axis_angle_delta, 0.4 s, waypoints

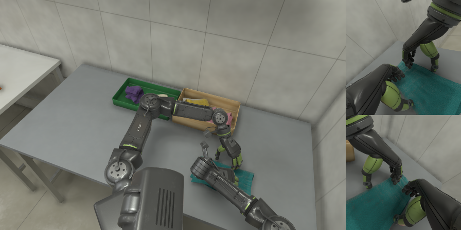R 419 107 60, 12 15 -98, 87 -50 3, 65, tips 15 7 124, 21 86 125, 4 87 126, -13 87 121, -28 89 109. L 481 163 62, -17 -8 -98, -27 96 -3, 64, tips 15 -7 124, 21 -86 125, 4 -86 125, -13 -87 122, -28 -89 109. Base. Camera -8 -174 972, 35 57 -74, 87 -49 3

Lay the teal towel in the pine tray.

right position: 0.0 0.2 -3.5; rotation: 0.00 0.01 -1.00 1.7; thumb: 0.0 0.0 0.0; index: 0.0 0.0 0.0; middle: 0.0 0.0 0.0; ring: 0.0 0.0 0.0; little: 0.0 -0.1 0.0
left position: -0.2 -0.2 -3.5; rotation: 0.00 0.03 -1.00 2.0; thumb: 0.0 0.0 0.0; index: 0.0 0.0 0.0; middle: 0.0 0.0 0.0; ring: 0.0 0.0 0.0; little: 0.0 0.0 0.0
base: 0.0 0.0 0.0
